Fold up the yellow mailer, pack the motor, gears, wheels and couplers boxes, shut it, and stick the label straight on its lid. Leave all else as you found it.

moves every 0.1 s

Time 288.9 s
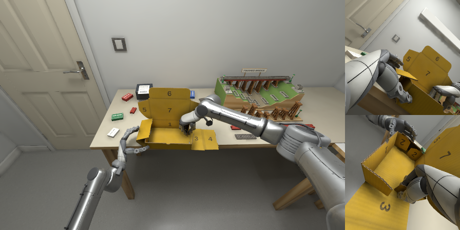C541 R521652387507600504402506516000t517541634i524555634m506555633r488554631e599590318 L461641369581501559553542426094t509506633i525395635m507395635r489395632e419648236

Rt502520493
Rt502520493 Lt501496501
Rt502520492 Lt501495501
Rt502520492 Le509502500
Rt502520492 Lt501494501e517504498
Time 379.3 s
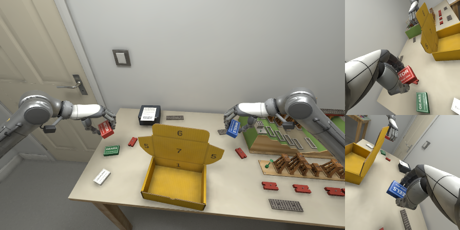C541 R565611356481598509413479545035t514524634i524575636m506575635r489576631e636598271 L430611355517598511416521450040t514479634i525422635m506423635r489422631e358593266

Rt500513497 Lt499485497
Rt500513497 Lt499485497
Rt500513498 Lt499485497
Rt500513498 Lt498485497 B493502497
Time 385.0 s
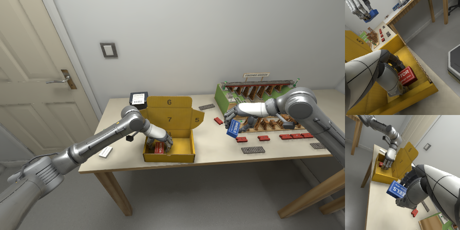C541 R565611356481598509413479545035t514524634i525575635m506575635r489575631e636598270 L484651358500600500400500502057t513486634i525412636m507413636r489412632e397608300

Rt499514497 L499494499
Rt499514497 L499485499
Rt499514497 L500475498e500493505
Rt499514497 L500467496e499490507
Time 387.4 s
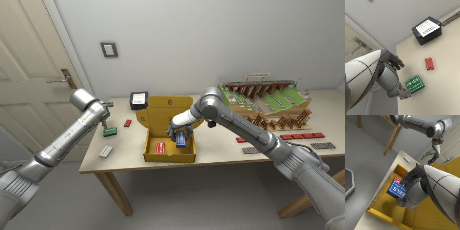C541 R508627354501600500400501502035t514524634i525575635m506575635r489576631e600604307 L412632390501600500530499404074t511494634i525404636m507403636r489403632e385609288

R502498498500500501500t499514497
Rt499514497
Rt499514497
Rt499514497
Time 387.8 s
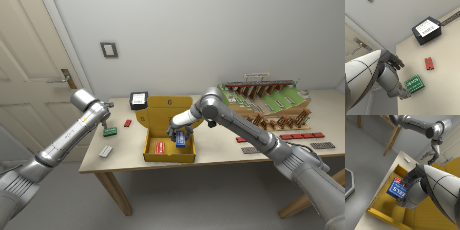C541 R508627355500600500400500502035t514524634i525575635m506575635r489576631e599604307 L412632390500600500529500404074t511494634i525404636m507403636r489403632e384609289

Rt499514497 L501498499
R502499499t499514497 L502498499
R502499500t499514497
Rt499514497
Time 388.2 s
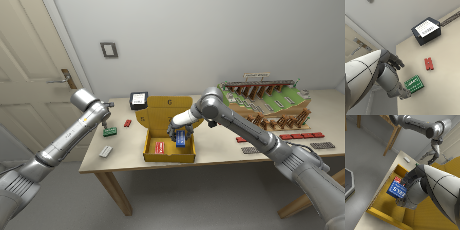C541 R508627355500600500400500502035t514524634i525575635m506575635r489576631e599604307 L412632390500600500529500404074t511494634i525404636m507403636r489403632e384609289

Rt499514497
R501499499t499514497
R501501499t499514497 L500501499t500501500i500499500r500499500
R501517501t499514497 L501514499
R501536504t499514497 L501530498
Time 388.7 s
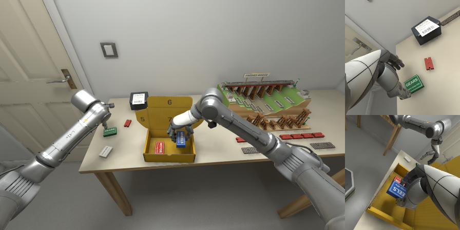C541 R509630356500600500400500502035t514524634i525575635m506575635r489576631e599605306 L412635391500600500529500404075t511495634i525404636m507403636r489403632e385610288

R500544505t499514497 L501536498
R500542504t499514497 L501533499500501500500
R501532501t499514497 L501525499
R501522500t499514497 L501518498
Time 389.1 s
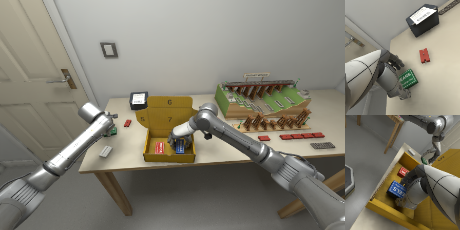C541 R509647357500600500400500502035t514524634i525575635m506575635r489576631e597612302 L413648390500600499529499404076t511495634i525403636m507403636r489403632e387616285

R501512499t499514497 L501510498
R500503498t499514497
Rt499514497
Rt500511498i499494499 Lt500499500m500501500r500501500
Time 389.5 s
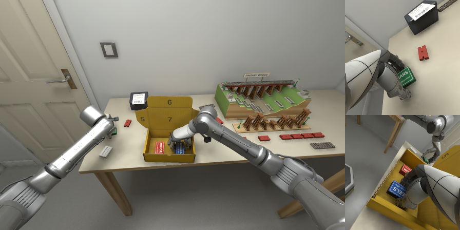C541 R509651358500600500400500502035t514524634i525575635m506575635r489576631e597613301 L413652390500600500528500404076t511495634i525403636m507403636r489403632e388617284

Rt500504500i500498500m500499500r500499500 Lt501495500i500504500m500505500r500504500
Rt500499500i500501500m500501500r500501500 Lt501492500i500507500m500508500r500508500
Lt502490500i500510500m500510500r500510500
Ri500501500m500501500r500502500 Lt502489500i500511499m500511499r500511500
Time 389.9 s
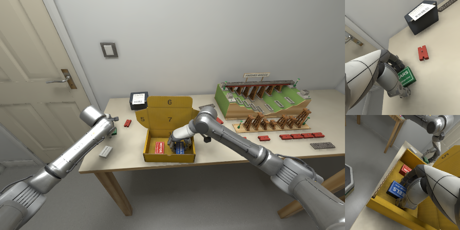C541 R509651358500600500400500502038t514522634i525576636m506576635r489576631e597613301 L413652390500600500528500404065t512490634i525408636m507409636r489408632e388617284

Rt500500499i500501500m500501500 Lt502489500i500511499m500511499r500511500
Rt500498500i500503500m500503500r500503500 Lt501492500i500505500m500505500r500505500
Rt499494500i500507500m500507500r500506500 Lt500503500i500504500m500500501r500505500
R501499499t499494500i500507500m500507500r500507500 Lt500497500i499501500m500501500r500501500
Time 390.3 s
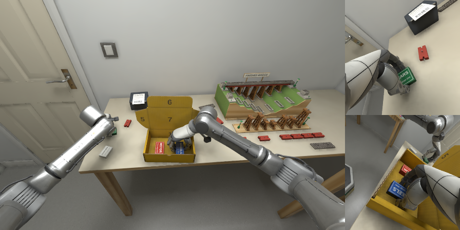C541 R509651358500600500400500502044t514520634i525580636m506580635r489580631e597613301 L413652390500600500528500404048t513482634i525418635m507418636r489418632e388617284

Rt499497500 Lt500491499i499504500m500503499
Lt501484497i499505499m500504498r500502499
Lt501486498m500503499
Lt501485498i500509499m500506499
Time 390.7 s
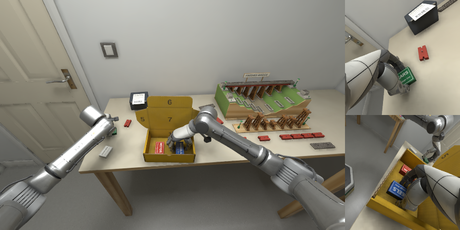C541 R509651358500600500400500502052t513517634i525584636m506585635r489585631e597613301 L413652390500600500528500404046t514480634i525419635m507419635r489419631e388617284

Lt501486498r500502500
Lt501486498
Lt501485498
Lt501485498
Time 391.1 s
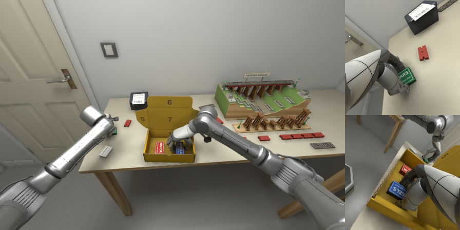C541 R509651358500600500400500502052t513517634i525584636m506585635r489585631e597613301 L413652390500600500529500404045t513480634i525420636m507419635r489419632e388617284

R500498499 L500496499t501485498
R500490499 L500473499t501485498
R501479499 L503449497501501500500t501485497e490481512
R501470497 L519454482500513500500t501485497
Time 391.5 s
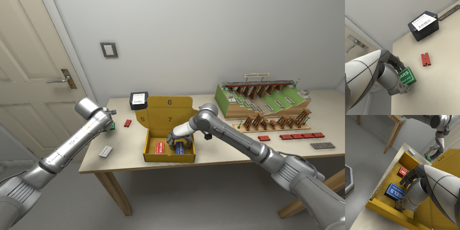C541 R509645357500600500400500502052t513517634i525584636m506585635r489585631e598611302 L414638389500600501526501403045t513480634i525420636m507419635r489419632e385613286

R501464495 L536472465500527500500t501485497
R500458493 L545483456500534500500t501485498
R503455492i500501500r500501500 L547485453499535500500t501485498
R524467493500505502500t499496500i500504500m500504500r500504500 L548486453499536500500t501485498
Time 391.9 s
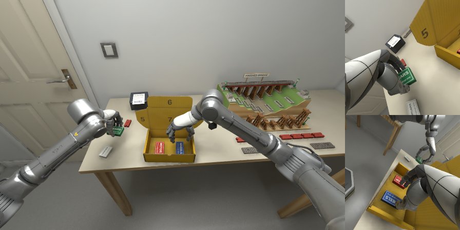C541 R509629355500600501400500502052t513517634i525584636m506585635r489585631e600604306 L430632373499600501483501401045t513481634i525420636m507419635r489419632e378610280

R549484492500509503500e538499475 L549487455499536499500t501485497
R562492491500511504500r500503500e545501463 L550488462499536499500t501485497
R564493491500511504500e545497460 L550490471499536499500t501485497
R563493491500511504500 L548495484499536499500t500485497
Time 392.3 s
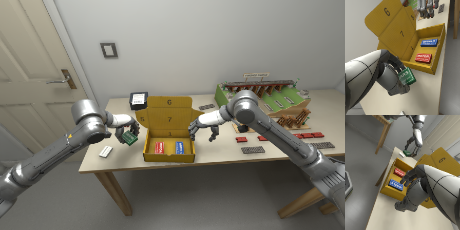C541 R536623352494600502402493520059t512513634i525588636m506588635r489589631e619603292 L454627356499600501430500429045t513480634i525420636m507419635r489419632e374606281

R559494491500511503500 L547499494499536499500t500485498
R537496495499507502500 L546499499499536499500t500485498
R513499498 L546499500499536500500t500485498
L546499501499536499500t500485497
